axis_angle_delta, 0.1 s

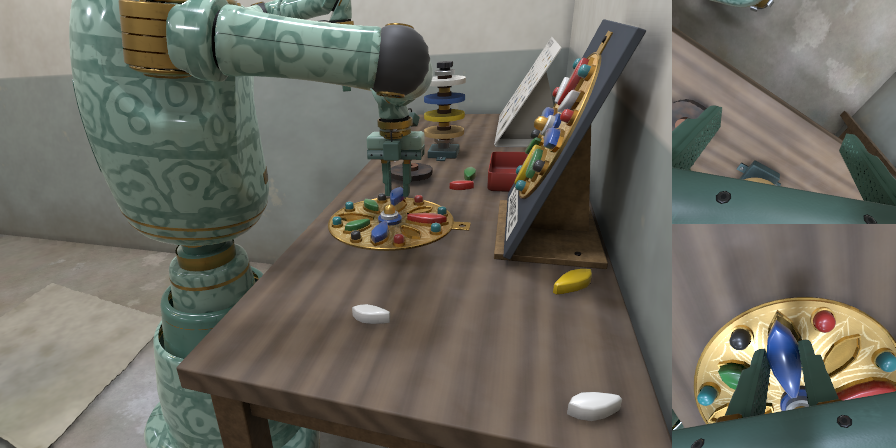R 428 2 39, 1 -1 -100, 93 -37 1, 28. L 353 359 221, 1 0 -100, 0 100 0, 110. Base. Camera 281 -929 388, 1 91 -41, 100 -5 -8

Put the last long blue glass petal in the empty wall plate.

right position: 0.1 -0.1 -0.5; gripper: 2.2
base: 0.0 0.0 0.0
